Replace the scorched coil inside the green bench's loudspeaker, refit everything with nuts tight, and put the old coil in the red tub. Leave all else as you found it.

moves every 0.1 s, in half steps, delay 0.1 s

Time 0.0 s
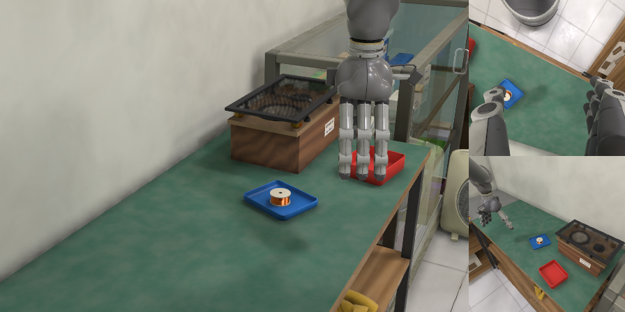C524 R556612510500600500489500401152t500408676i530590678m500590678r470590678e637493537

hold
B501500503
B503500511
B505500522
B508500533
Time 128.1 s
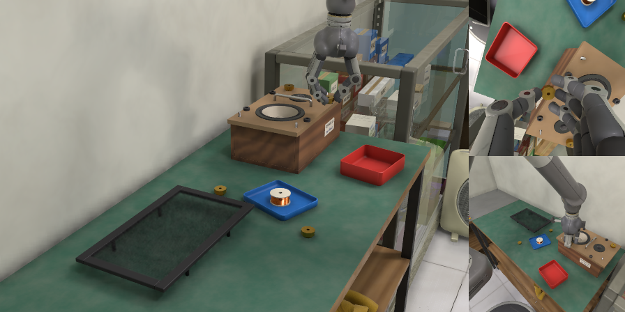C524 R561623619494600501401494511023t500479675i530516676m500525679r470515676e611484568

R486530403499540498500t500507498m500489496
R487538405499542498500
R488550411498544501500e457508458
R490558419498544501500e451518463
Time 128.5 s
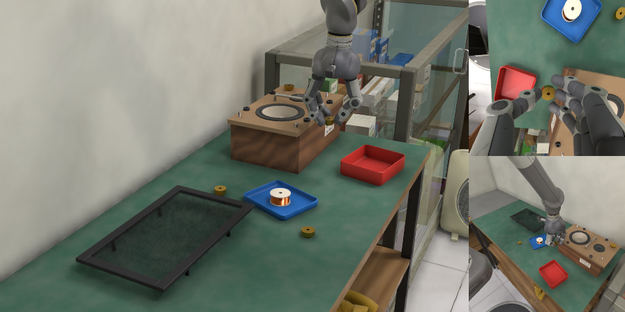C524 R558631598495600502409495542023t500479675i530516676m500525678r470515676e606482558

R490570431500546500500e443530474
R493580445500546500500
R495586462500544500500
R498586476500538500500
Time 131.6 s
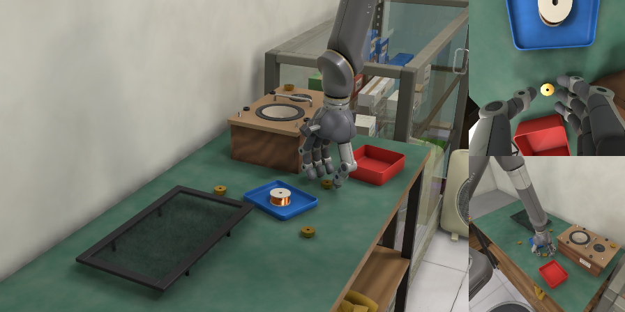C524 R556658581497600505447494585037t500468676i530527678m500528678r470527678e583497552

R496406522499570498500
R493408533500578500500t500502500
R491412550500582500500
R488422566499586498500
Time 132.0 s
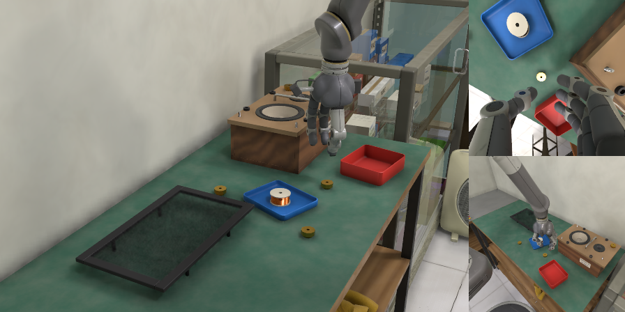C524 R555638586499600505494495600035t500469676i530527678m500528678r470527678e590487538

R486436580499586498500
R485450590499582498500
R484464597500578500500
R484476602502574499500
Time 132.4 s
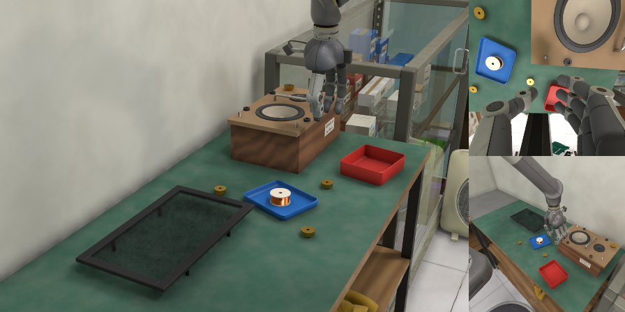C524 R552623602502600503555496584034t500470676i530527678m500528678r470527678e588489535

R484486602500568500500
R485494603500564500500
R486498605500564500500
R484498602501562502500
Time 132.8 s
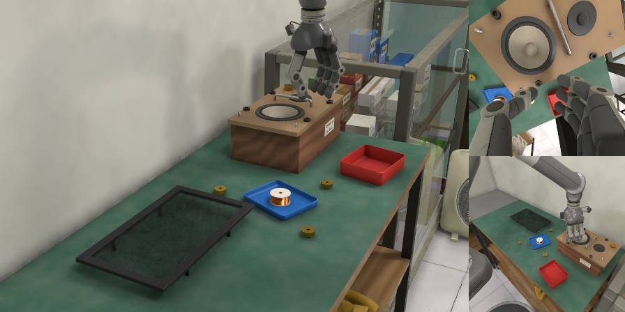C524 R549619624504600501590496544034t500470676i530527678m500528678r470527678e578500544

R484498602503560501500
R485500603503562501500
R484502602501562502500
R484502602501562502500
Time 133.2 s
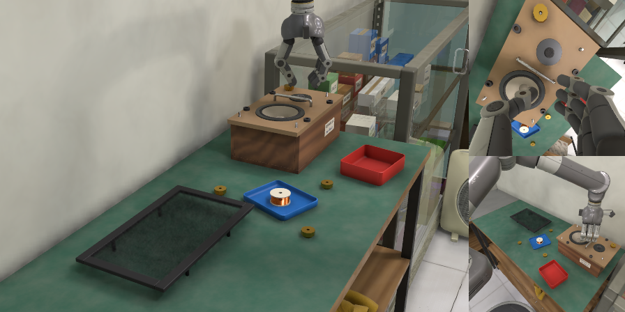C524 R546619647505600500600495497034t500470676i530527678m500528678r470527678e571516559

R485504599502562504500
R488508595504562503500
R488512584503558501500
R489516572501552502500
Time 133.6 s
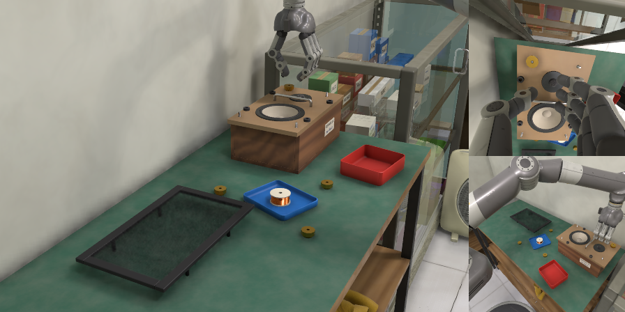C524 R542620668504600498587495451034t500470676i530527678m500528678r470527678e573534578

R492520557502544504500
R495522537502536504500
R494518519501524502500
R498508508
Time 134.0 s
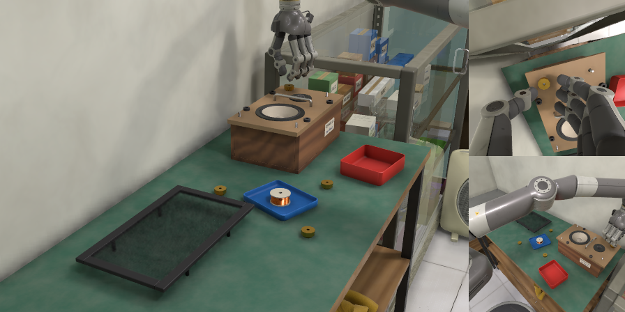C524 R541625680503600497565496424034t500470676i530527678m500528678r470527678e581549594

R499502503501502502500
hold
hold
hold
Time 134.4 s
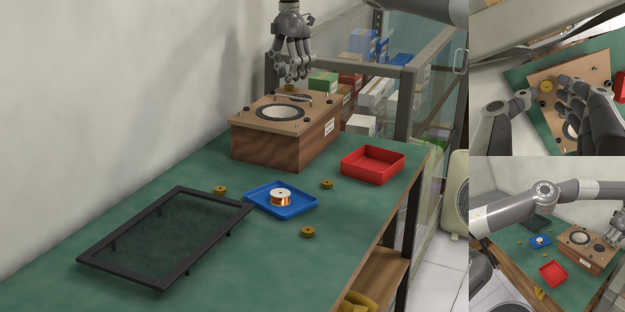C524 R540626681502600497561496421034t500470676i530527678m500528678r470527678e583551595

hold
R500498500
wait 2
R501520502502488499500
R500538500503480501500
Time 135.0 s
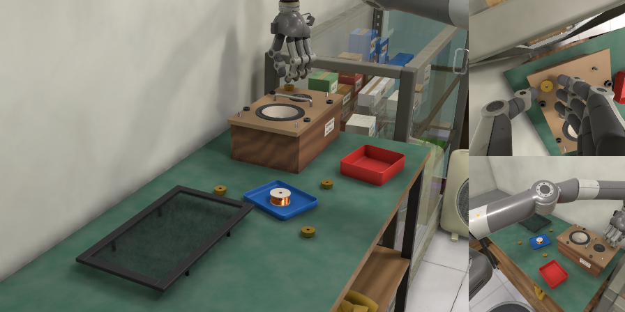C524 R540626682502600497562496422034t500470676i530527678m500528678r470527678e583550595

R499540498500486500500
R500526500500494500500
R501514502
hold
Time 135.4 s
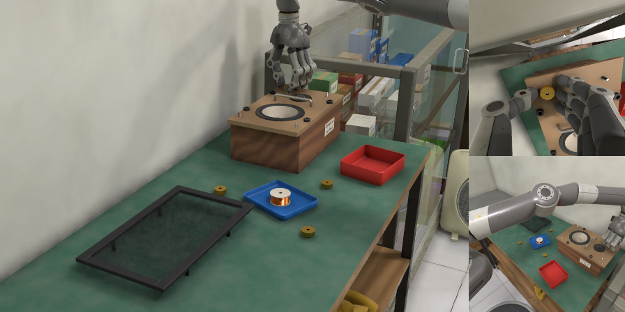C524 R541633682502600498569497428034t500470676i530527678m500528678r470527678e582553595

hold
hold
Rt500504500i500496500m500495500r500496500
Rt500505500i500495500m500494500r500495500
Rt500505500i500495500m500494500
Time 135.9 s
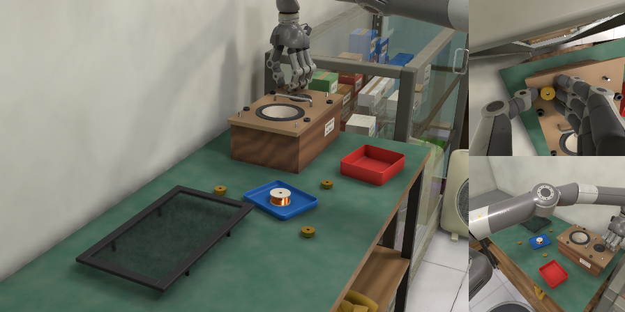C524 R540634682502600498569497428033t500471676i530527678m500527678r470527678e582553595

Rt500505500i500495500m500499500r500495500
Rt500502500i500499500m500497499r500499500
Rt500508497i500497499m500494498r500497499
Rt500515493i500493497m500489496r500494497
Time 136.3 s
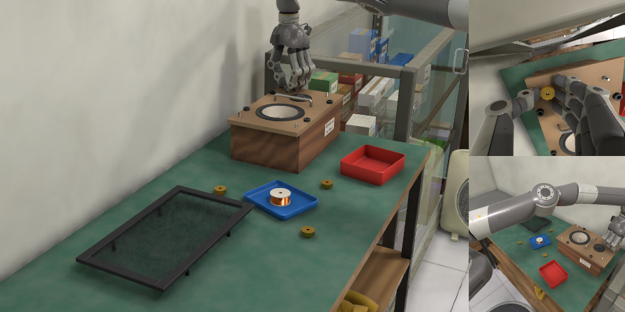C524 R540633682502600498569497428026t500476676i530521678m500525679r470521678e582553595

Rt500520491i500490496m500486495r500491496
R500500500500496500500t500518492
R502498499500476500500t500518493m500484495r500494499
R501498497500456500500r500497500
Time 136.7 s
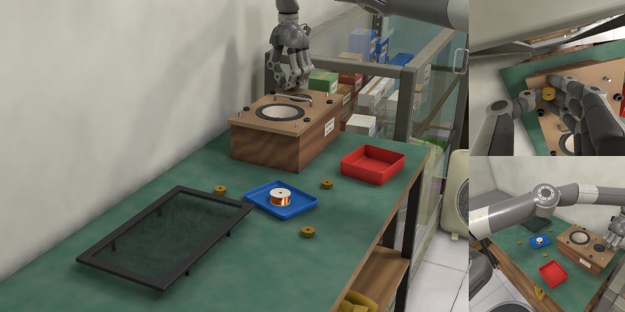C524 R540634682502600498572497430022t500480674i530512674m500525678r470513674e582554595

R501498497500448500500i500498500m500483495
R501498497500442500500r500499500
R503498496500424500500m500482495r500499500
R503500496500406500500t500515494
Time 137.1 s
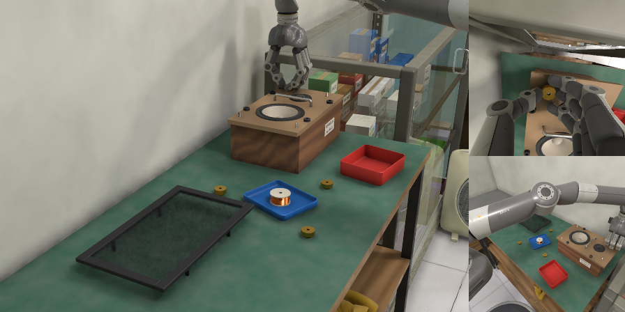C524 R540634682503600499594497466022t500480674i530510674m500525679r470511674e582552595

R504500498500400500500t500515495i500501501m500483495r500500501
R504498498500398500500t500513496r500501501
R504500500500398500500t500512496i500502501m500484496r500502501
R504500500500398500500t500510497i500502501m500487497r500502501e498480492
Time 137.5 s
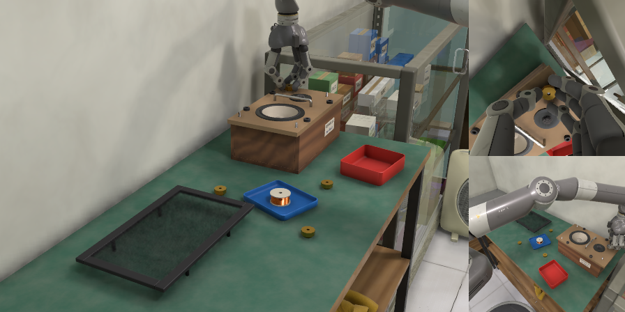C524 R540633681503600501592497540022t500480675i530511675m500526679r470511675e581547593

R504500500500398500500t500507497i500504501m500488497r500504501
R503500501500398500500t500506498i500504501m500489497r500504501
R504500503500398500500t500504498i500504501m500490497r500504501
R504502503500400500500m500490497
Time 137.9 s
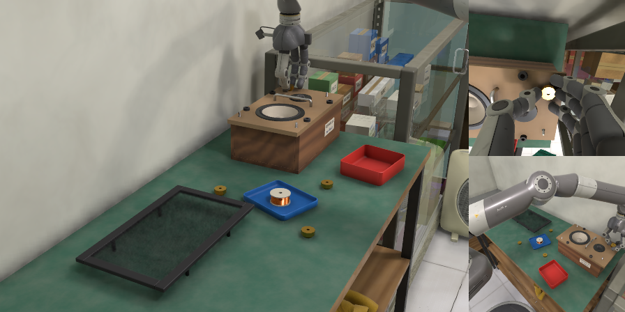C524 R540633681501600503538497593023t500479675i530515676m500525679r470515676e581543592

R503502501500400500500t500508497i500501500m500489497r500501500
R503500501500398500500t500512496i500498499m500488496r500498499
R501500502500398500500t500515495i500496499m500486496r500496499
R501500502500400500500t500515494i500496499r500496499
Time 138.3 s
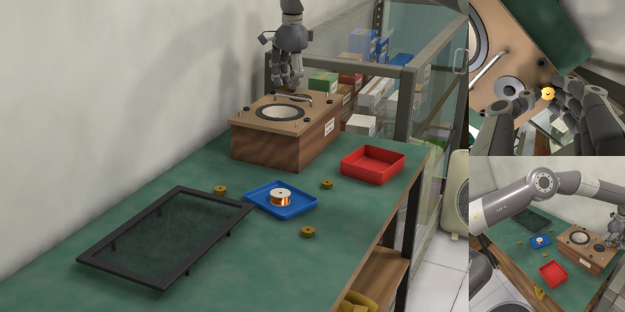C524 R541633681499600503462497593023t500478675i530515676m500524679r470515676e585538594

R501500502500400500500
R499502503500398500500t500513495i500499500
R497500504500398500500t500510496i500501500m500487496r500501500
R497500504500400500500t500509497i500502501r500502501
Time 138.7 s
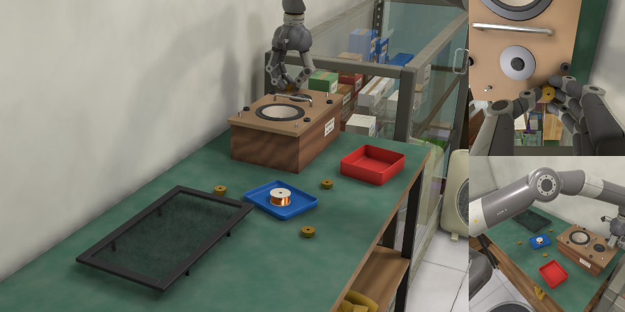C524 R541633681497600501408497540022t500479675i530512675m500525679r470512676e589536597

R497502504498400501500
R496500502498398501500
R498502501500400500500
R496502502500400500500m500488496
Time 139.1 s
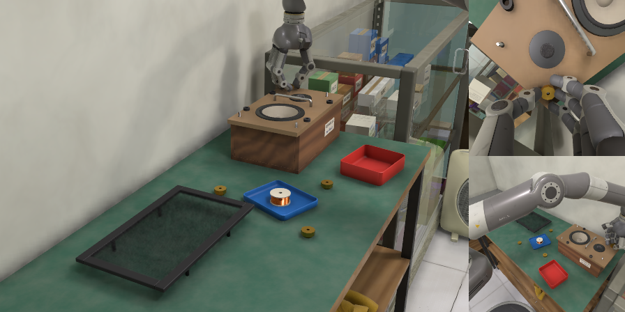C524 R541633682497600499406497465023t500478675i530514676m500524679r470514676e593538601

R496502502500404500500
R497502499500438500500
R499502498500478500500t500508498i500501500m500488497r500501500
hold
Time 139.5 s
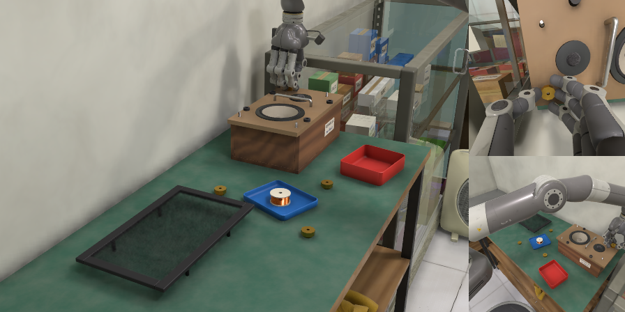C524 R541633682498600498439497420023t500479675i530514676m500524679r470514676e595541603

hold
Rt500505498m500494498
Rt500501500m500499500
Rt500499500i500501500m500501500r500501500
Rt500497500i500503500m500503500r500503500
Rt500496499i500504500m500504499r500504500
Rt500494500i500508501m500505500r500508501
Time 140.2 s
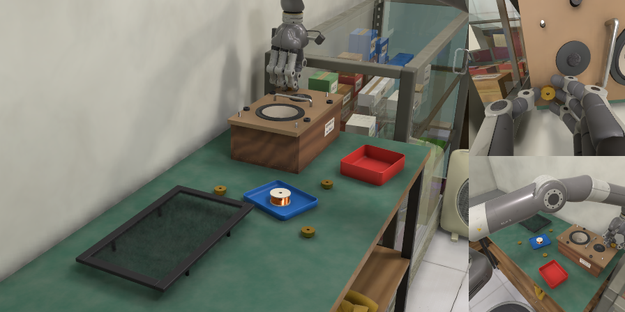C524 R541634682498600498440497420027t500476676i530516676m500527679r470516676e595541603

Rt500494500i500508501m500501499r500508501
R500498500t500497500i500507501r500507501
Ri500505501m500498499r500505501
hold
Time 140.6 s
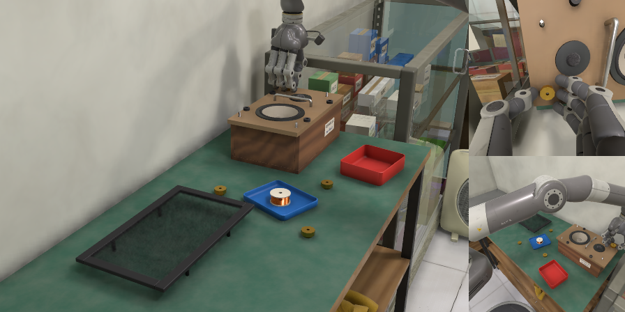C524 R541634682498600498439497421034t500471676i530524677m500529678r470525677e595541603

Rm500499500
R500498500
R500494500500506500500
R500488500500520500500i500501500
R502488499500544500500
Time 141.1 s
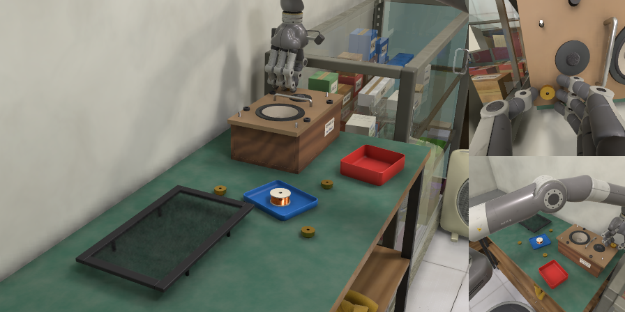C524 R541633682498600498438497422033t500471675i530526678m500528678r470526678e595541603

R501492497500572500500e489486488
R501496497500590500500e484486483
R499500498500598500500
R501500497500600500500
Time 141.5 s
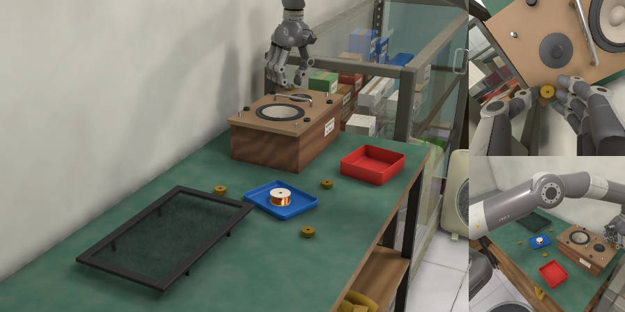C524 R541631682497600499408497461033t500471675i530527678m500528678r470526678e593538601

R501500497500600500500
R499498498500602500500
R499500498500600500500
R499500498500600500500
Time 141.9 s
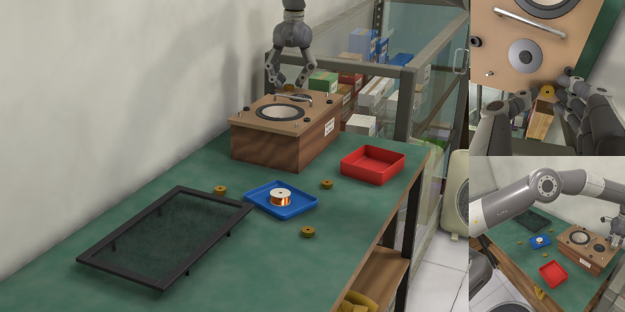C524 R541631681497600501407497536033t500471675i530527678m500528678r470526678e590536597

R499500498500602500500
R497500499500602500500
R497500499500600500500
R497500499500600500500
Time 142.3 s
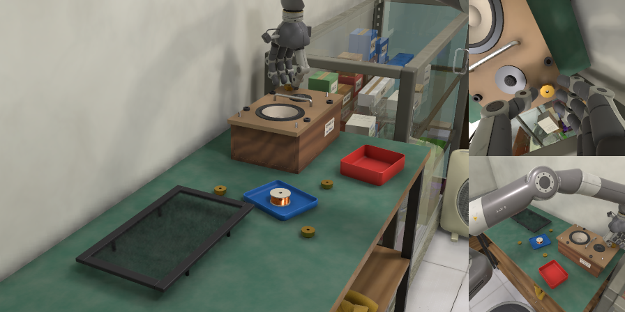C524 R541631681499600503459497591033t500471675i530527678m500528678r470526678e586537595

R499500498502602499500
R500500500502602499500
R498500501500600500500
R498500501500600500500
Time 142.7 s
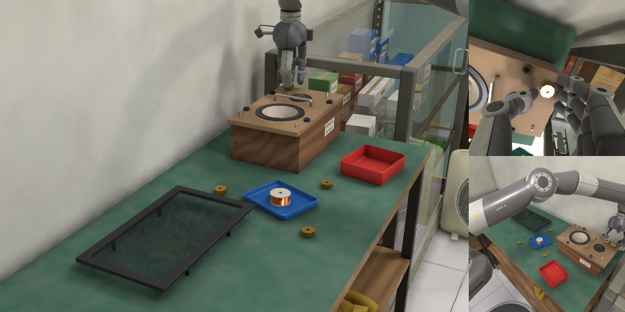C524 R540631681501600503534496594033t500471675i530527678m500528678r470526678e582540592

R498500501500600500500
R498500501500600500500
R498500501500602500500
R501502502500602500500e497526499
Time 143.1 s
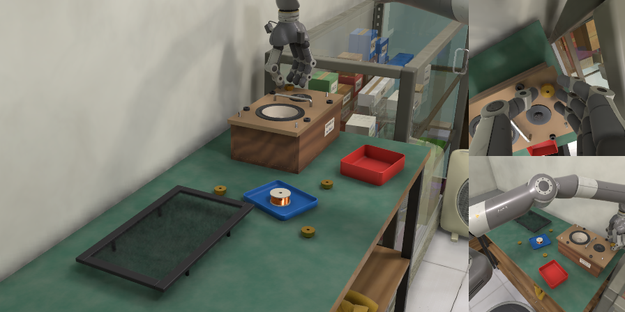C524 R540631681503600501590497544033t500471675i530527678m500527678r470526678e582546593

R501500502500600500500
R498500501500600500500
R502500504500600500500
R502500504502600499500
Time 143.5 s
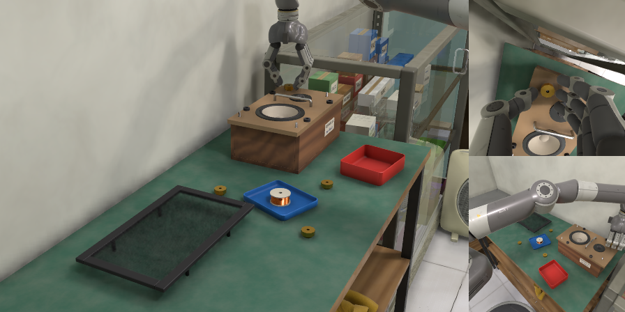C524 R540631681503600499595497469033t500471675i530527678m500527678r470526678e582551595

R501502502500594500500
R500508500500570500500
R503514501500544500500
R500510500500522500500
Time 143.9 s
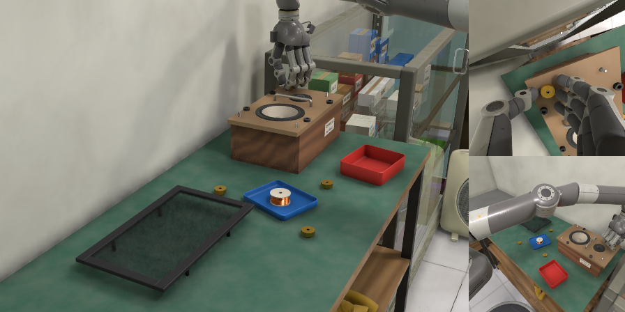C524 R540632682502600497555496417033t500471675i530527678m500527678r470526678e582554596

hold
hold
Rm500499500r500499500
Rt500508500i500491500m500491500r500495500
Rt500509500m500490500
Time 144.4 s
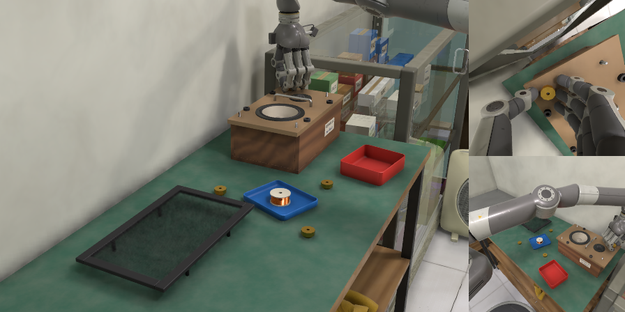C524 R540633682502600497547496412033t500471675i530527678m500528678r470526678e583555596

Rt500504500i500496500m500501500r500495500
R500500500t500499500i500496500m500502499r500495500
Rt500501500i500500501m500496499r500501500
Rt500505498i500498499m500492498r500499499
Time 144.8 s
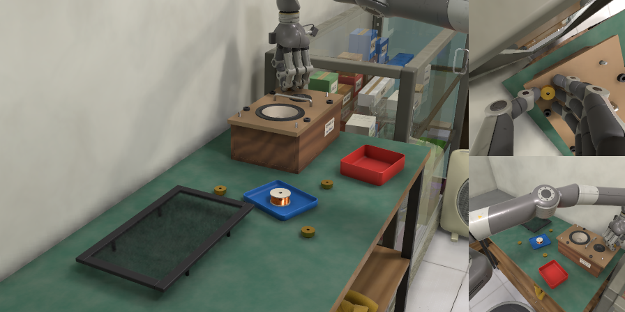C524 R540633682502600497547496412028t500475676i530520678m500527679r470521678e582554596

Rt500510497i500497499m500491498r500498499
Rt500512496i500495498m500491498r500496499
R500500500500472500500
R499500498500432500500t500510497m500490498
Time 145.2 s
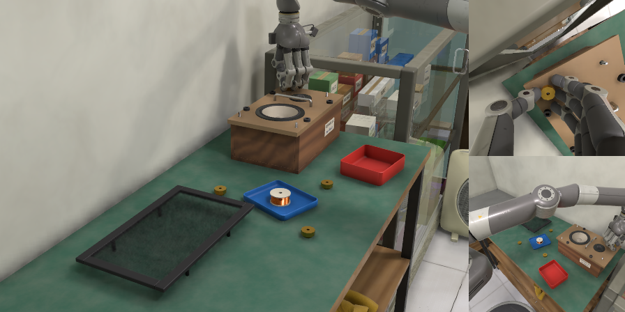C524 R540633682502600497549496413025t500477675i530516677m500526679r470518677e582554596

R499500498500406500500
R498498496500398500500r500499500
R500498496500398500500m500490497
R501500497500398500500t500510497i500499500
